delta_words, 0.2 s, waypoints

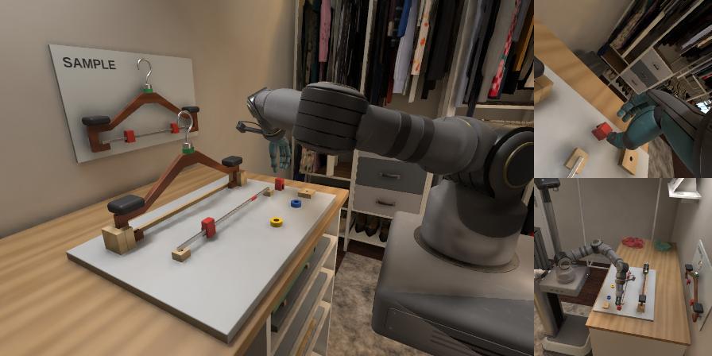R 36 236 772, 0 100 0, 53 0 85, 30, tips 13 18 104, 18 61 105, 4 60 105. Base. Camera 1166, 0 33 94, 100 0 0

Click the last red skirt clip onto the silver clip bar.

R down 21 away 1 cw 5 close 1t500500500i500500500 B500500500
